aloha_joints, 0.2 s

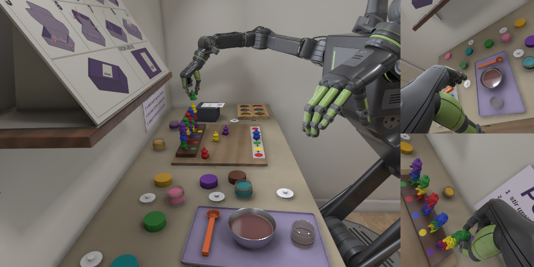R joints 111 56 -110 80 101 -54 5, 589 -326 191, -4 3 -100, 95 31 -3, 9, tips 15 30 124, 15 63 126, 7 44 67, -10 41 60, -22 40 54. L joints 37 86 -5 118 84 -88 28, 397 399 273, 0 0 -100, -100 0 0, 96, tips 15 12 123, 21 -106 124, 4 -106 125, -13 -107 122, -28 -104 102. Torso joints 348. Base. Camera 714 834 458, -12 -92 -37, -99 15 -6
[0.643, 1.497, -0.079, 2.060, 1.469, -1.535, 0.494, 1.00, 0.015, 0.012, 0.123, 0.021, -0.106, 0.124, 0.004, -0.106, 0.125, -0.013, -0.107, 0.122, -0.028, -0.104, 0.102, 1.933, 0.979, -1.919, 1.402, 1.767, -0.944, 0.084, 0.09, 0.015, 0.030, 0.124, 0.015, 0.063, 0.126, 0.007, 0.044, 0.067, -0.010, 0.041, 0.060, -0.022, 0.040, 0.054, 0.348, 0.000, 0.000, 0.000]

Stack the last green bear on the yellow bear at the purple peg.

[0.640, 1.501, -0.076, 2.060, 1.471, -1.532, 0.494, 1.00, 0.015, 0.012, 0.123, 0.021, -0.106, 0.124, 0.004, -0.106, 0.125, -0.013, -0.107, 0.122, -0.028, -0.104, 0.102, 1.895, 0.976, -1.890, 1.364, 1.823, -0.939, -0.043, 0.00, 0.015, 0.039, 0.122, 0.016, 0.055, 0.124, 0.007, 0.044, 0.065, -0.010, 0.043, 0.058, -0.022, 0.041, 0.053, 0.349, 0.000, 0.000, 0.000]
